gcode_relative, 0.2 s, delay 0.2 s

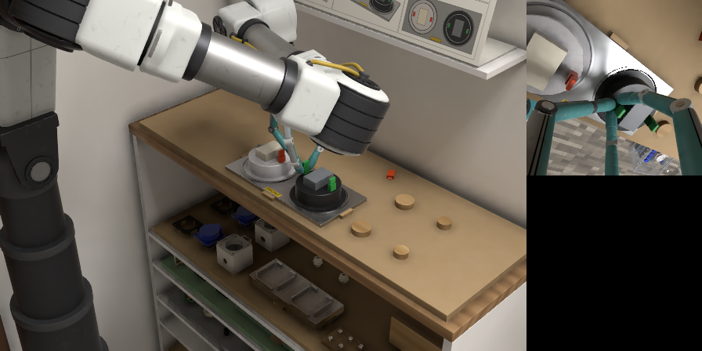R 468 -165 932, 1 -29 -96, 10 -95 29, 6, tips 0 -5 197, 12 4 199, -10 1 198. Base. Camera -375 -1000 1688, 56 63 -55, 74 -67 -2

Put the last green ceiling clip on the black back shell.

G91 G1 X0.0 Y0.0 Z0.0 A0.0 B0.0 C0.0 S0.0
